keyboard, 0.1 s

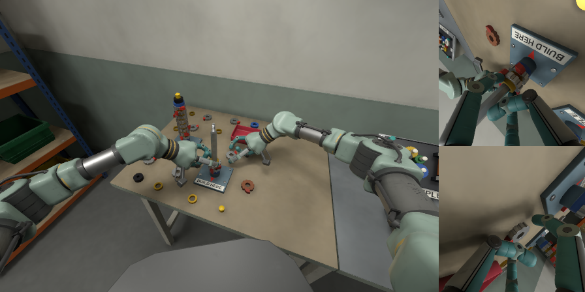R 70 549 523, -67 74 5, -74 -67 5, 65, tips 0 28 102, 40 24 146, -40 23 147. L -32 467 418, 69 66 30, -60 75 -27, 36, tips 0 -28 102, 21 -12 151, -22 -12 151. Base. Head -9 43. Camera 553, 0 68 73, 100 0 0

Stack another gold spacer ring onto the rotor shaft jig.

L> z6 index 5 -2 1 middle -5 -2 1
